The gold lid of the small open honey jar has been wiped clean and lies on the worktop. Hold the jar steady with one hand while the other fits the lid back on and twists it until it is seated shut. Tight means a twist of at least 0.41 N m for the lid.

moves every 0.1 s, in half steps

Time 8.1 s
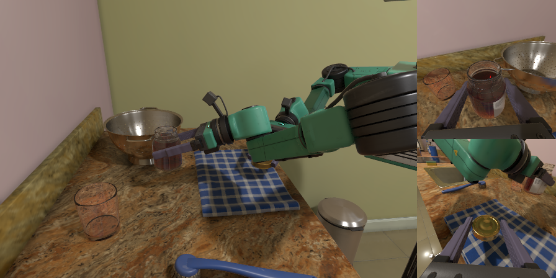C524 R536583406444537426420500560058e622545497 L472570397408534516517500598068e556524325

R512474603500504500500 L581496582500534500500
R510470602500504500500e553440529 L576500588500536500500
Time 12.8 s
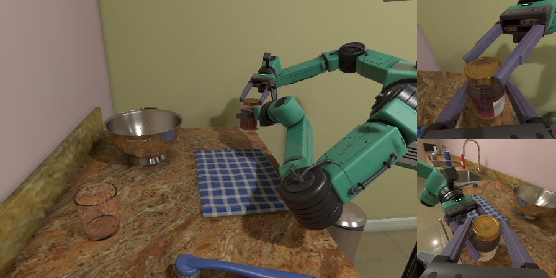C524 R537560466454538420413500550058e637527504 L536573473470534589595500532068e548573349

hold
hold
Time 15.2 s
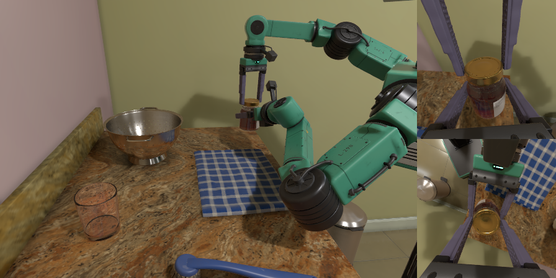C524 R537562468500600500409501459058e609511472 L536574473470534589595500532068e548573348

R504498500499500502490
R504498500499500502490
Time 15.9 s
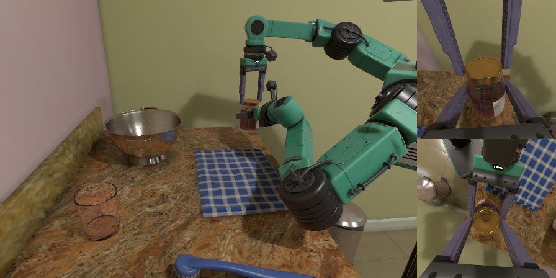C524 R538562468500600500409500459058e610511473 L536574473470534589595500532068e548573349

R503500499500508500500
R503502497499526502500
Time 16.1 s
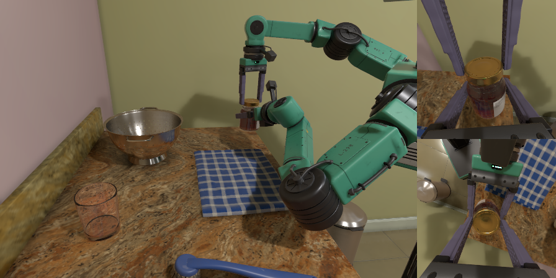C524 R537562468501600500408501462058e609511472 L536574473470534589595499532068e548573348

R504502500499558502500
R504502500499584502500
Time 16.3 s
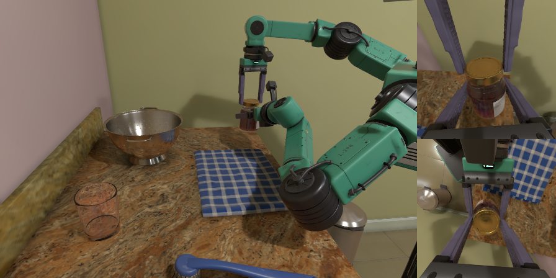C524 R537562468500600500402500481058e610511473 L536574472470534589595500532068e548573348

R503502499500602500500
R503502499500608500500
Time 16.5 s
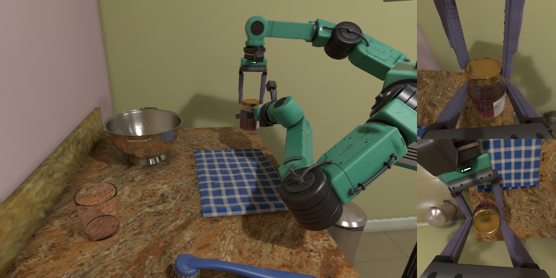C524 R538562468501600500402501519058e610511472 L536574473470535589595500532068e548572349

R503502497501610503500
R503502499501612503500
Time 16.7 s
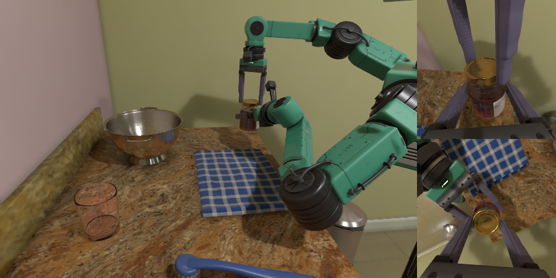C524 R538562468500600501417500556058e610510472 L536574473470535589595499532068e548573348

R503502499499612502500
R503502499499610502500
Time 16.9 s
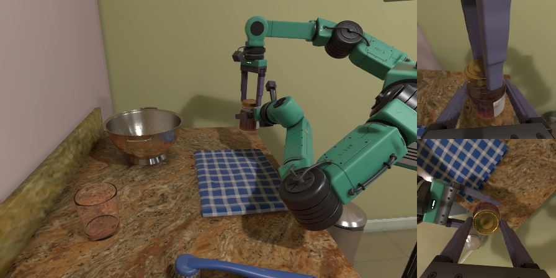C524 R538562468501600500448500585058e610510472 L536574473470535589595500532068e548572349

R503500499499610502500
R503500499499610502500
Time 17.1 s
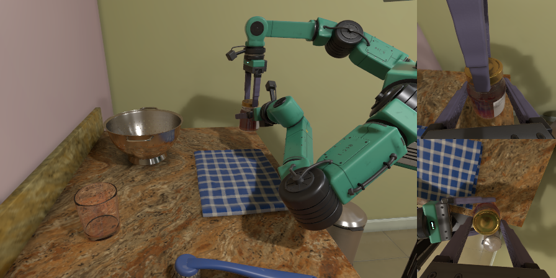C524 R538562468501600500486500599058e610510472 L536574473470535589595500532068e548572349

R503502499499612502500
R502502501499612502500
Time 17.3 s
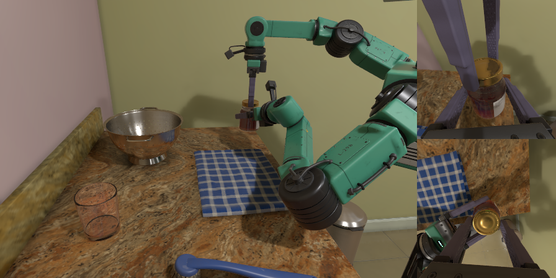C524 R538562467501600500528499596058e610509471 L536574473470535589595500532068e548572349

R502502501499610502500
R502502501501610503500
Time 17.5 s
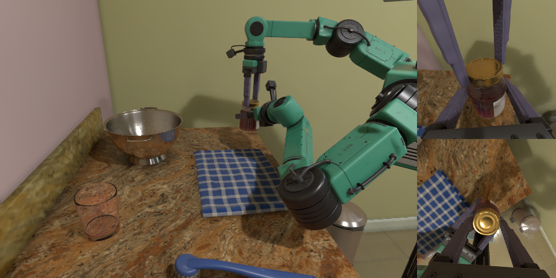C524 R538562467501600500564499577058e610509471 L536574473470535589595500532068e548572349

R502502501501612503500
R502500501501612503500
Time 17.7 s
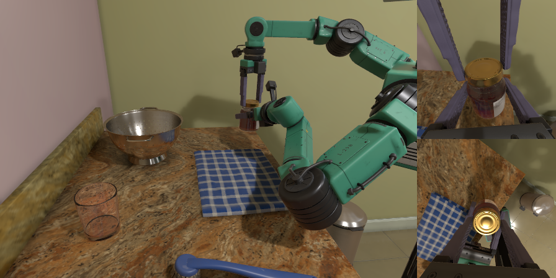C524 R538563467501600500590499544058e610509471 L536574473470535589595500532068e548572349

R502500501501610503500
R502502501500610504500
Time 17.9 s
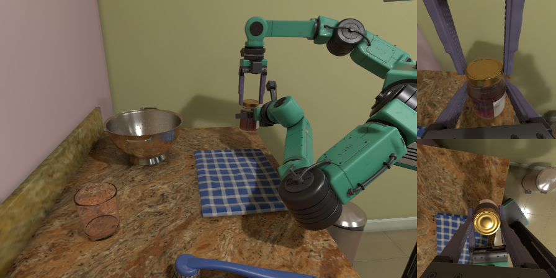C524 R538562467501600500600499504058e610508470 L536574473470535589595500532068e548573349

R501502503500612504500
R503502503499608502500
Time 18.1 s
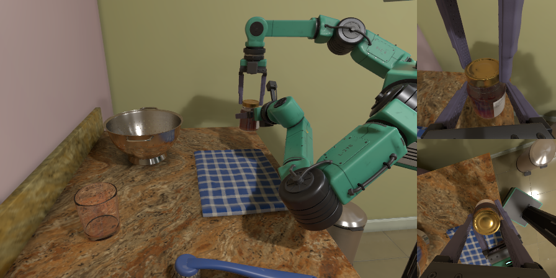C524 R538563467501600500593499463058e610508470 L536574473470534589595501532068e548573349

R503502503499602502500
R502502501501590503500
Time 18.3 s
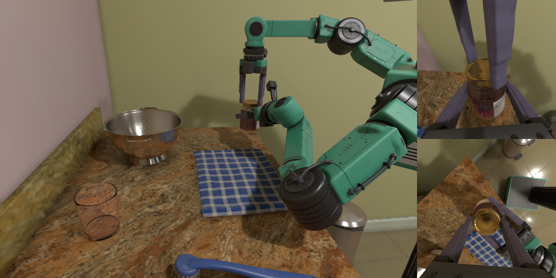C524 R538563467501600500579499438058e610508470 L536574473470535589595501532068e548573349

R504502502501574503500
R504502500501554503500
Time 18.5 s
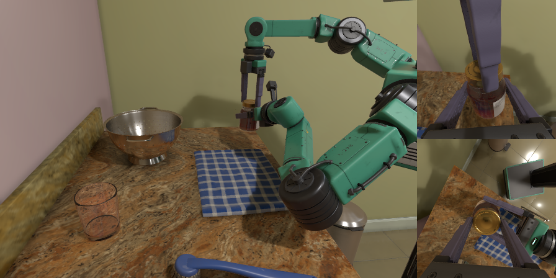C524 R537563467501600500555499417058e610507469 L536574473470534589595501532068e548573349

R504502502501538503500
R504502502501524503500
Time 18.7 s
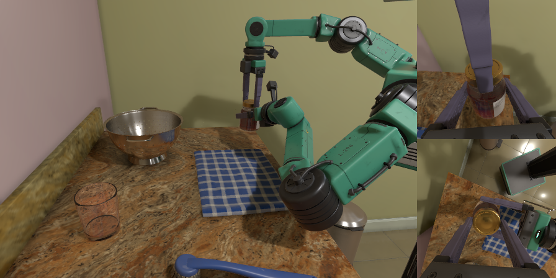C524 R538563467501600500539500408058e611507469 L536574473471534590595500530068e548572348

R502502501499516502500
hold
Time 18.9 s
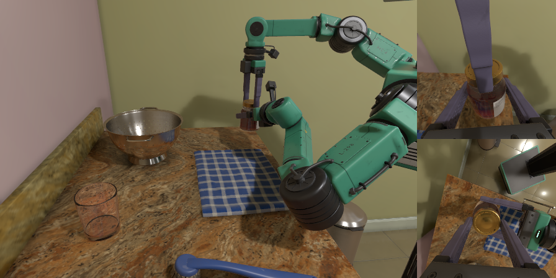C524 R538563467501600500536500407058e611507469 L536574473474534590596500528068e548571347

R502502501
hold
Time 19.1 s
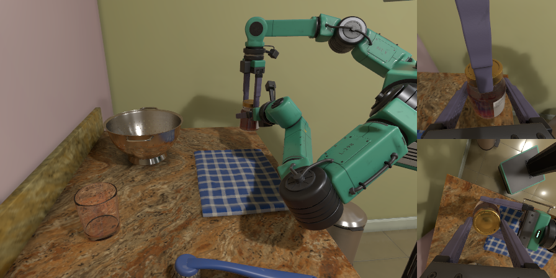C524 R538563467501600500536500407058e611507469 L536574473474534590596500528068e548571347

R502502501501510503522
hold
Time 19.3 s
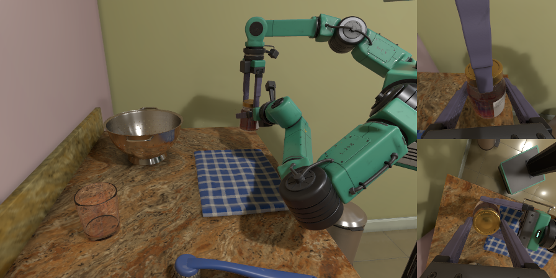C524 R538563467501600500536500407058e611507469 L536574473474534590596500528068e548571347

hold
hold
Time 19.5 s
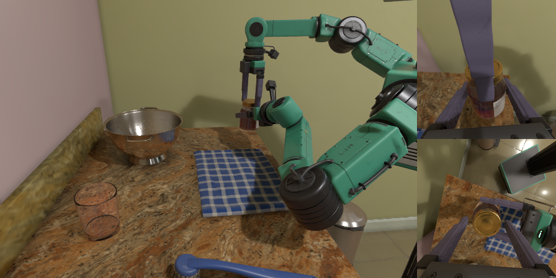C524 R537563467500600500534500406080e611507469 L536573473471534589595500531068e548572348

hold
hold
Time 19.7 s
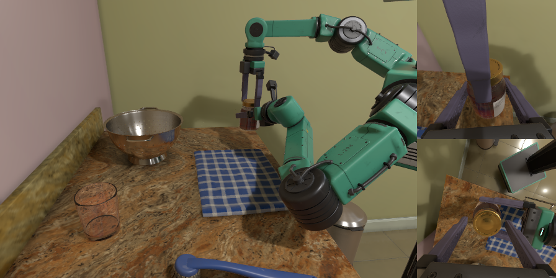C524 R537563468500600500533500405080e611507469 L536573473470534589595500532068e548573349

R505484498
R505462498500500500500
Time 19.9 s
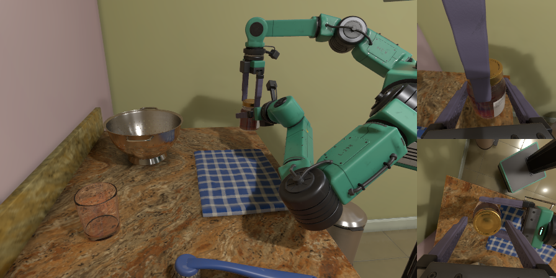C524 R537562468500600500532500405080e611506469 L536573473470534589595500532068e548573349

R519446498e505496504 L494496489499496502500
R540438494e525480523 L481494469499488502500
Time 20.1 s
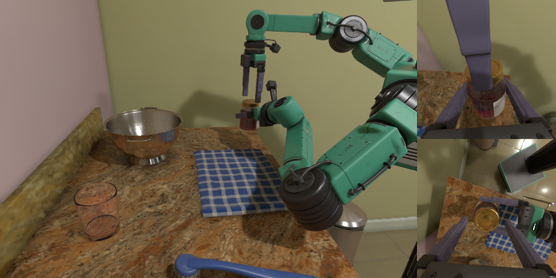C524 R538558467500600500532500405080e611506469 L536574472470534589595500532068e548572348

R565446493e549462536 L466494449500478500500
R587466488e574450541 L452494432500472500500
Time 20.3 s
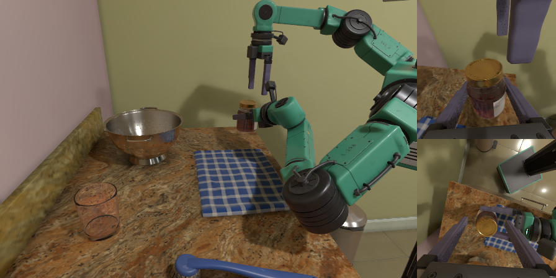C524 R544550467500600500532500405080e617501473 L531573466462534586592500540068e549571344

R589484484 L442492420500466500500
R573492485 L435492412500462500500
